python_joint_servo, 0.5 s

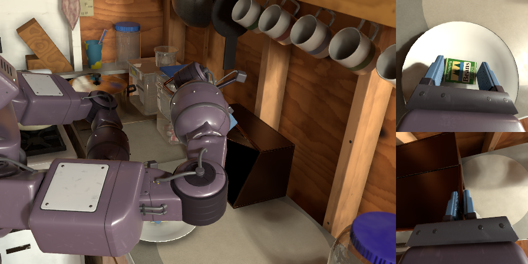R joints 91 49 -55 102 57 -92 -112, 691 -92 302, 65 -1 -76, -2 -100 0, 10. L joints 77 34 -88 122 12 -85 -82, 523 -31 27, 77 -21 -60, -26 -96 0, 69. Torso joints 232. Camera 139 -961 778, 42 79 -44, 89 -44 6
right.servo_j([1.594, 0.860, -0.968, 1.784, 0.997, -1.598, -1.946])
right.gripper.move(0.010)
left.servo_j([1.340, 0.594, -1.533, 2.133, 0.218, -1.486, -1.430])
left.gripper.move(0.069)
torso.move(0.232)

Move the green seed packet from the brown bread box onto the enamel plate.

right.servo_j([1.577, 0.871, -0.975, 1.833, 0.972, -1.602, -1.916])
right.gripper.move(0.009)
left.servo_j([1.350, 0.599, -1.523, 2.145, 0.234, -1.495, -1.434])
left.gripper.move(0.081)
